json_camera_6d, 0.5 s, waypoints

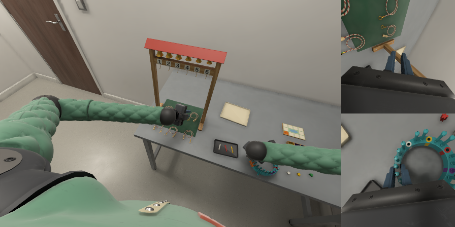R 468 224 826, 43 28 86, 59 63 -50, 17. L 102 0 867, 57 -7 82, 23 -94 -24, 16. Head 17 51. Camera 826, 0 -62 -78
{"right": {"position": [0.468, 0.224, 0.826], "rotation": [0.684, -0.722, -0.104, 0.589, 0.631, -0.504], "gripper": 0.017}, "left": {"position": [0.102, 0.000, 0.867], "rotation": [-0.787, -0.324, 0.524, 0.230, -0.944, -0.239], "gripper": 0.016}, "head": [0.298, 0.893]}

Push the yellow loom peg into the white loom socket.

{"right": {"position": [0.448, 0.122, 0.843], "rotation": [0.457, -0.889, 0.033, 0.842, 0.420, -0.337], "gripper": 0.000}, "left": {"position": [0.101, 0.000, 0.868], "rotation": [-0.788, -0.320, 0.526, 0.225, -0.945, -0.237], "gripper": 0.016}, "head": [0.297, 0.893]}
